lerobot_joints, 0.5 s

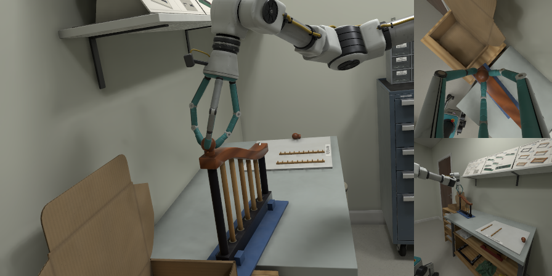R joints 76 31 -56 73 60 -93 139, 788 -259 332, 34 4 -94, -26 -96 -14, 29, tips 0 -23 199, 14 14 199, -17 12 199. Torso joints 461. Base. Camera 948 562 560, -18 -95 -25, -96 22 -14
{"j1.pos": 75.7, "j2.pos": 30.9, "j3.pos": -55.7, "j4.pos": 73.4, "j5.pos": 59.7, "j6.pos": -93.1, "j7.pos": 139.3, "grip.pos": 17, "thumb_x.pos": 0.0, "thumb_y.pos": -22.6, "thumb_z.pos": 198.8, "index_x.pos": 13.8, "index_y.pos": 13.9, "index_z.pos": 198.6, "middle_x.pos": -17.3, "middle_y.pos": 12.0, "middle_z.pos": 198.6, "t1.pos": 461.0, "forward.pos": 0.0, "left.pos": 0.0, "turn_left.pos": 0.0}

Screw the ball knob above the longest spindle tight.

{"j1.pos": 74.8, "j2.pos": 30.5, "j3.pos": -54.2, "j4.pos": 73.6, "j5.pos": 58.6, "j6.pos": -93.6, "j7.pos": 150.2, "grip.pos": 20, "thumb_x.pos": 0.0, "thumb_y.pos": -25.7, "thumb_z.pos": 198.9, "index_x.pos": 15.8, "index_y.pos": 16.1, "index_z.pos": 198.6, "middle_x.pos": -18.8, "middle_y.pos": 10.9, "middle_z.pos": 197.4, "t1.pos": 461.4, "forward.pos": 0.0, "left.pos": -0.1, "turn_left.pos": 0.0}
